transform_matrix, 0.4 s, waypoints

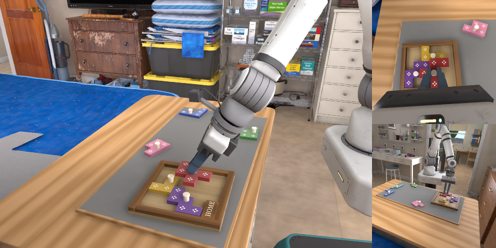R 546 247 80, 51 -5 -86, -11 -99 0, 14. Camera 475 838 462, 13 -90 -42, -99 -15 0
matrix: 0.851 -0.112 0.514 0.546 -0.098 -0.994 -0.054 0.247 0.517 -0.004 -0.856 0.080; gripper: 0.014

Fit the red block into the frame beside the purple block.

matrix: 0.851 -0.110 0.514 0.545 -0.098 -0.994 -0.051 0.247 0.516 -0.007 -0.856 0.064; gripper: 0.000
